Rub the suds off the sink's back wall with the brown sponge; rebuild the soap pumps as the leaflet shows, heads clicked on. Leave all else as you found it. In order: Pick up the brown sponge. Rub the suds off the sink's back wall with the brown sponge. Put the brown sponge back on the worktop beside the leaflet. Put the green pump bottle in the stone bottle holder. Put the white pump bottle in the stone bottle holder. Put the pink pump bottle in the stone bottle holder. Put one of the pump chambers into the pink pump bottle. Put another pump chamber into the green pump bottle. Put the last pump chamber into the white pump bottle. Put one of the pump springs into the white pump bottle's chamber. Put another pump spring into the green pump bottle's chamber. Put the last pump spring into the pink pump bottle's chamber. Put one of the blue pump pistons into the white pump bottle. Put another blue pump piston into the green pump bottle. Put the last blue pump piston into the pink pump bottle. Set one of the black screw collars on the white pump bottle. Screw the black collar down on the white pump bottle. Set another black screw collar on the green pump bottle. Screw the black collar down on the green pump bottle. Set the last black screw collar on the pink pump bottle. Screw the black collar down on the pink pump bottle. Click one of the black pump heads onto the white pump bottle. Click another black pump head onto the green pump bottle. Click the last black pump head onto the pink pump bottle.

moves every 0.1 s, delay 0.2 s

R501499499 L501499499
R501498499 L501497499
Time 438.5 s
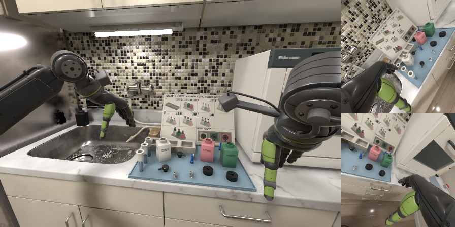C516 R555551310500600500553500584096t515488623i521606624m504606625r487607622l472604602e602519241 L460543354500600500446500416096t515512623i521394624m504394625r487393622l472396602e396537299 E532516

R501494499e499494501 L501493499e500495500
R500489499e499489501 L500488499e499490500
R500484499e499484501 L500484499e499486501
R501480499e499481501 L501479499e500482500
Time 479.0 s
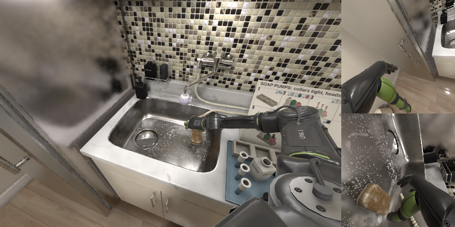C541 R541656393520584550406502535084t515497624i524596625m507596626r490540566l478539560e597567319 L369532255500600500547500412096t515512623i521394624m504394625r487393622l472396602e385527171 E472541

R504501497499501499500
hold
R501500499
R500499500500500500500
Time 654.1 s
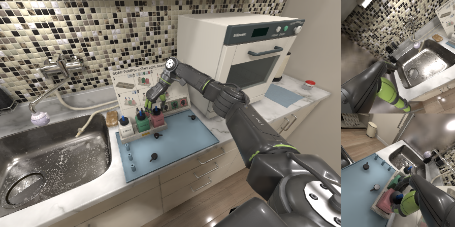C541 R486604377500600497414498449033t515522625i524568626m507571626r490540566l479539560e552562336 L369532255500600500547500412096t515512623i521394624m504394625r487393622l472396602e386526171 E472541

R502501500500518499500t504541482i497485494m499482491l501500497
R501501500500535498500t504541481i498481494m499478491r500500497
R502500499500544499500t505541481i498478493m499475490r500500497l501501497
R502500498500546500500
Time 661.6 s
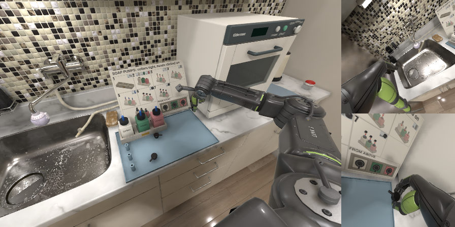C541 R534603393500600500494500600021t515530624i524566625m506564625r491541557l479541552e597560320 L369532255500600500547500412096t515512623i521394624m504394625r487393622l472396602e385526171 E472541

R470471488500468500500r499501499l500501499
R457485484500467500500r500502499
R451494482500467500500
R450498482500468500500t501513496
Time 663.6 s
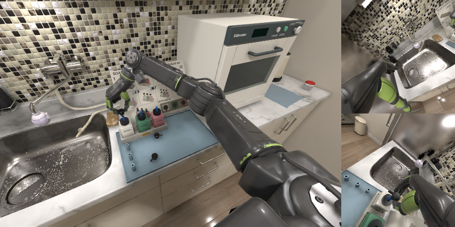C541 R449591361500600500409500458020t515530624i524566625m506564625r490543556l478542551e531557335 L369532255500600500547500412096t515512623i521394624m504394625r487393622l472396602e386526171 E472541

hold
R502502499499497501500t501516495i499492498m500493497
R503504499499495502500t503525491i498488497m500488495
R503505500499496502500t503527489i498486496m500487494
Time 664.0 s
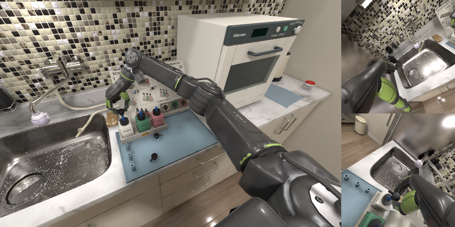C541 R449591361500600500410500456020t515530624i524566625m506564625r490543556l478542551e531558335 L369532255500600500547500412096t515512623i521394624m504394625r487393622l472396602e386527171 E472541

R503505500499497501500t503528489i498485495m500486494
R502506499
R502507499
R502509499t503529488i497484495m499485494
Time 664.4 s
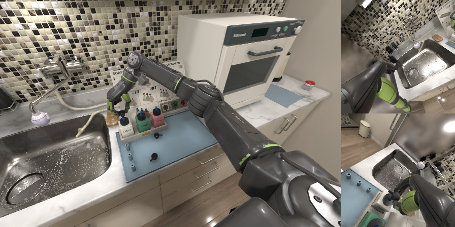C541 R449594361498600498412497452019t515531624i525566625m506564625r490543556l478542551e530559334 L369532255500600500547500412096t515512623i521394624m504394625r487393622l472396602e386527171 E472541

R502511500t504533485i497482494m499483492
R502513500t505536483i496481493m499481491
R502514500t506538482i496479493m499480491
R502511501
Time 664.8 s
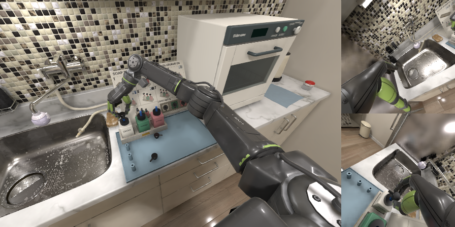C541 R449596362497600499412497452019t514531623i524565625m506564625r490543556l478542551e530561335 L369532255500600500547500412096t515512623i521394624m504394625r487393622l472396602e386526172 E472541

R503505501
R502503500
R502501500
hold
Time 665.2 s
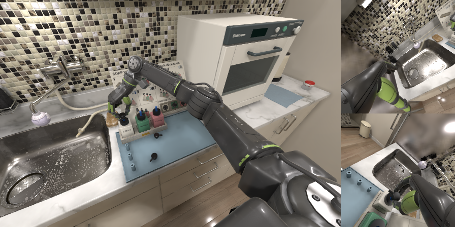C541 R449596362498600498412497452019t514531624i524565625m505563625r490543556l478542551e530561334 L369532255500600500547500412096t515512623i521394624m504394625r487393622l472396602e386526172 E472541

hold
hold
R502499499
R501499500500500500500
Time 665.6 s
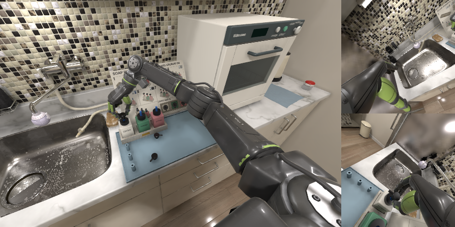C541 R449596361498600498412497452019t515531624i524565625m505563625r490543556l478542551e530561334 L369532255500600500547500412096t515512623i521394624m504394625r487393622l472396602e386526171 E472541

R501499500
hold
hold
Rt503528489i498485495m500486494
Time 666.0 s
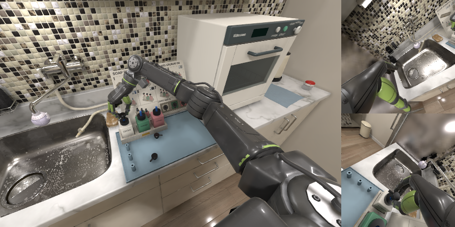C541 R449596361498600498412497452019t515531624i524566626m505563625r490543556l478542551e530561334 L369532255500600500547500412096t515512623i521394624m504394625r487393622l472396602e386526171 E472541

Rt501509498i499495499m500496499
Rt500499500i500501500m500501500
Rt500497500i500504500m500503500
Rt500494500i500505500m500505500
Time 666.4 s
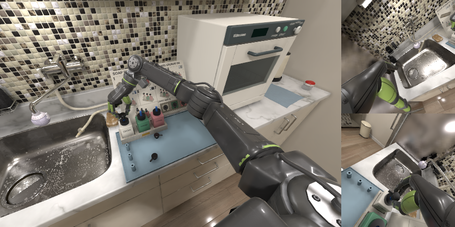C541 R449596361498600498412497452021t515529624i524566626m505564626r490543556l478542551e530561334 L369532255500600500547500412096t515512623i521394624m504394625r487393622l472396602e386526171 E472541

Rt500490500i500509500m500510500r500499502l500500503
Rt500492500i500505500m501508500r500498506l500499503
Rt500496500i500502500m501504500r500499504l501498506
Ri500499500r500497504l500499503
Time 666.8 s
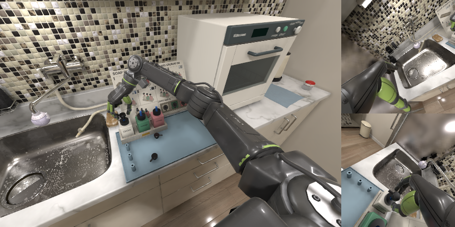C541 R449596361498600498412497452039t515520624i524575626m506573625r490542558l478541553e530561334 L369532255500600500547500412096t515512623i521394624m504394625r487393622l472396602e386526171 E472541

Rt500501500r500498504
R502498499l500500502
R502493500
R504488498t500499500i500501500m500501500r500501501
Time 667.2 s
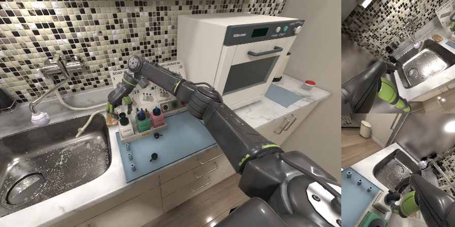C541 R449596361498600498412497452039t515520624i524574626m506574625r490539564l478540557e530561334 L369532255500600500547500412096t515512623i521394624m504394625r487393622l472396602e386527171 E472541

R512486490500504500500r500501501l501500501
R523488481500509500500r500501501
R532493474500512500500r500500501l500499501
R536497469500514500500r500500501l500499501
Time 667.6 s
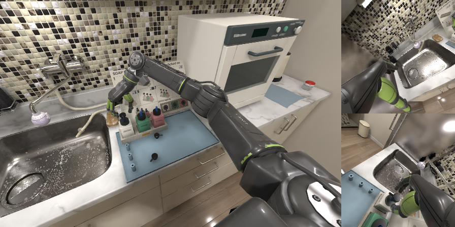C541 R454591357498600499409498458040t515520624i524575626m506575625r490540565l479540559e540561336 L369532255501600500547500412096t515512623i521394624m504394625r487393622l472396602e386527171 E472541

R537499466500515500500e556504497
R537499466499515499500
R538500466499515499500
R537503467499515499500
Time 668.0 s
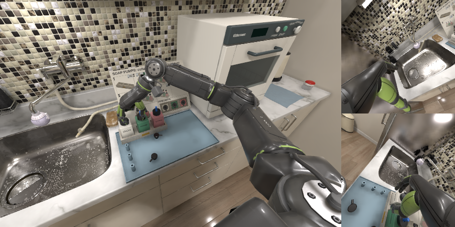C541 R472591342499600500402499482040t515519624i524575626m506575625r490540566l479539560e564564335 L369532255500600500547500412096t515512623i521394624m504394625r487393622l472396602e385527171 E472541

R532513472499515499500
R525525478499516500500
R514537487499515500500
R506545494500513499500
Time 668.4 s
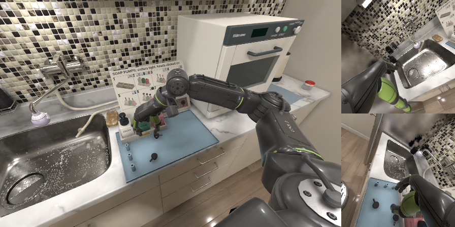C541 R484599331499600500400499507040t515519624i524575626m506575625r490540566l479539560e582565329 L369532255500600500547500412096t515512623i521394624m504394625r487393622l472396602e385527171 E472541

R502547498500511499500
R501543499500510499500
R501532499500508500500e500512496
R501519500501505500500e500506498
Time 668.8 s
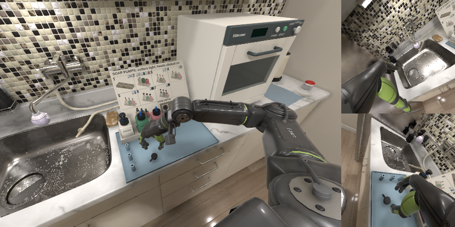C541 R485617330500600499402500522040t515519624i524575626m506575625r490540566l479539560e585573325 L369532255500600500547500412096t515512623i521394624m504394625r487393622l472396602e385526171 E472541

R502509500501503500500
R501502499
hold
hold
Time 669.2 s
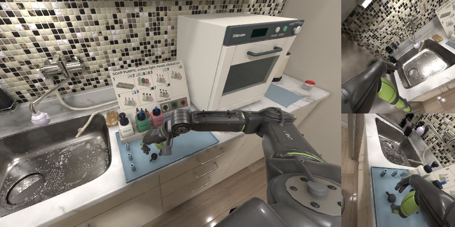C541 R485623330500600500404500527040t515519624i524575626m506575625r490540566l479539560e585575325 L369532255500600500547500412096t515512623i521394624m504394625r487393622l472396602e385527171 E472541

hold
R501505499
R501512499t500506500i500493500m500494500
R501515499t500512500i500487500m500488500
R501512499m500488500
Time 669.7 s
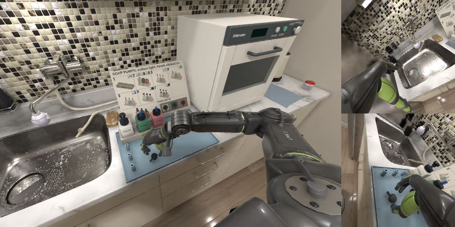C541 R485625330500600500404500527038t515520624i524573626m506573626r490540566l479539560e585576324 L369532255500600500547500412096t515512623i521394624m504394625r487393622l472396602e385527171 E472541

R501507499t500503500m500494499
Rt501502499i499497499m500498499
Rt501511497i499494498m500496498r500501498l500500498
R502501500t502519494i499491497m499493497r500500497l501500497
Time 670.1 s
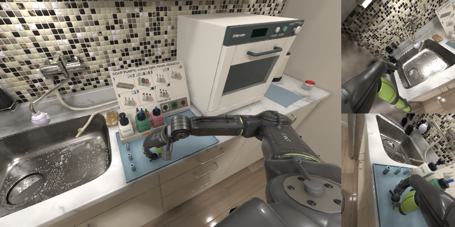C541 R484629330500600500404500527022t515527624i524563626m506565625r490540566l479539559e585578324 L369532255500600500547500412096t515512623i521394624m504394625r487393622l472396602e385527171 E472541

Rt502520494i499491497m499492497r500500497
R502499500500499500500t502520494i498490497m500491497r500500497l501501497
R500494503500497500500m500491497r500500497
R498486507500494500500r500500497l500500498
R495473513500489500500r500500497l500500498
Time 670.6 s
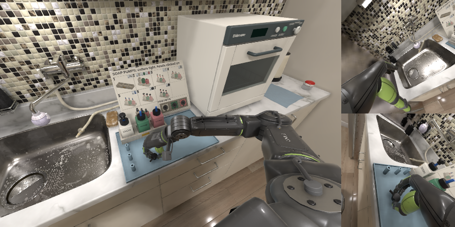C541 R484628330500600500403500526020t515528624i524563625m506564625r490540562l479540556e585577324 L369532255500600500547500412096t515512623i521394624m504394625r487393622l472396602e385527171 E472541

R492463519500484500500
R490459524500480500500r500501497l500501498
R489459527499478500500
R488461530500475500500
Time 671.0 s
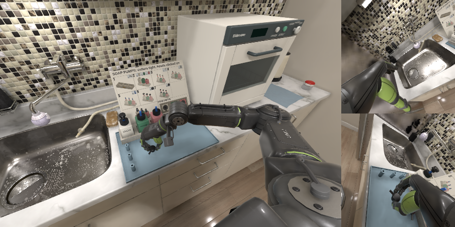C541 R481614338500600500400500502020t515528624i524563626m506564625r491540559l479540553e580571329 L369532255500600500547500412096t515512623i521394624m504394625r487393622l472396602e385527171 E472541

R486464532500473500500r499501499l500501499
R485466534500472500500
R485469535500472501500
R486478533500477501500r500501499
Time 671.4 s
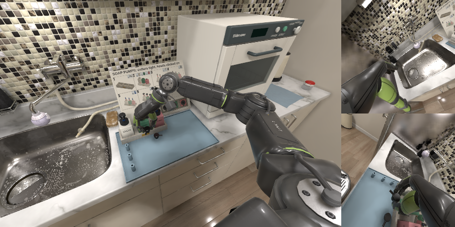C541 R475598353501600500407500463020t515529624i524563626m506564625r490542557l478541552e562565335 L369532255500600500547500412096t515512623i521394624m504394625r487393622l472396602e385527171 E472541

R488487530501483500500
R490492527501486500500
R493496522501490500500
R496500515501494500500
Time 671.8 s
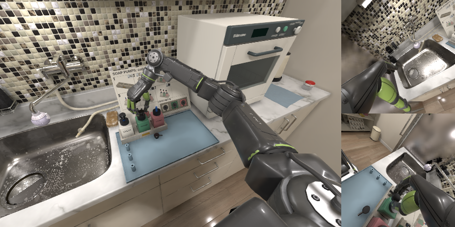C541 R468591366500600499422499437020t515529624i524563626m506564625r490542556l478541551e540558336 L369532255500600500547500412096t515512623i521394624m504394625r487393622l472396602e386527171 E472541

R499501508
hold
hold
hold
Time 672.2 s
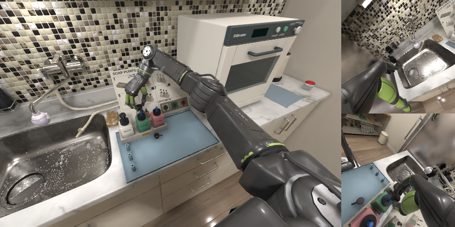C541 R467591370500600499426499433020t515529624i524563626m506564625r490542556l478541551e531554335 L369532255500600500547500412096t515512623i521394624m504394625r487393622l472396602e386527171 E472541

hold
R503501497
R505503495500500501500t503529489i498484494m500486494
R505504496500500502500t504537483i497480492m499482492
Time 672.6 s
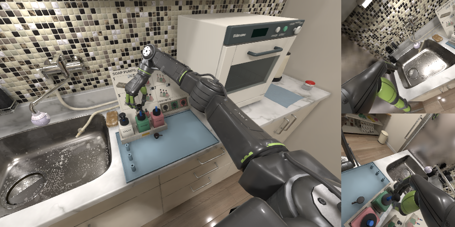C541 R467591370500600500426500433020t515529624i524563626m506564625r490542556l478541551e532555335 L369532255500600500547500412096t515512623i521394624m504394625r487393622l472396602e386527171 E472541

R503505498r500501500
R502506499t505537483m499481491
R501507500t505535485m500482492
R501509500t505533485i497481493
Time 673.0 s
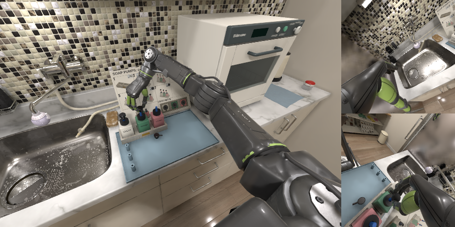C541 R468594369498600500426498433019t514530624i524563625m505564625r490543556l478541551e535557335 L369532255500600500547500412096t515512623i521394624m504394625r487393622l472396602e386527171 E472541

R502511500t504531487i497483494m500484493
R503513500t504529489i497484495m500485494
R503514500t504527490i497485495
R502509501t504526491m499486495
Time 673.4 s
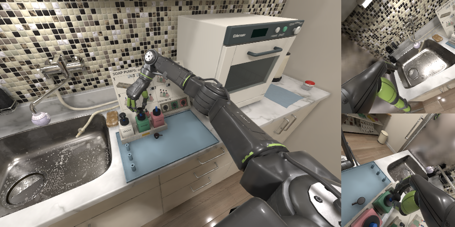C541 R467595369497600500426498433019t514530624i524562625m506564625r490543556l478541551e535559336 L369532255500600500547500412096t515512623i521394624m504394625r487393622l472396602e386527172 E472541

R502506501t504525491i497486495m499487495
R502503500t504524491
R502501500t504524492i497487496
Rt504526491i498486495m500486495
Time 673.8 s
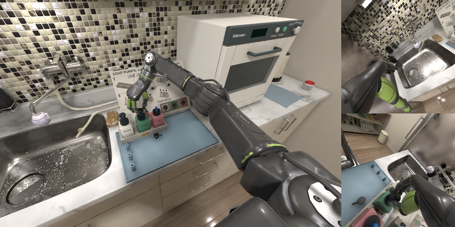C541 R467596369498600500426498433019t514529624i524562625m506564625r490543556l478541551e535559336 L369532255500600500547500412096t515512623i521394624m504394625r487393622l472396602e386527172 E472541

Rt504528489i498485494m500486494
hold
Ri497485495
R501499500
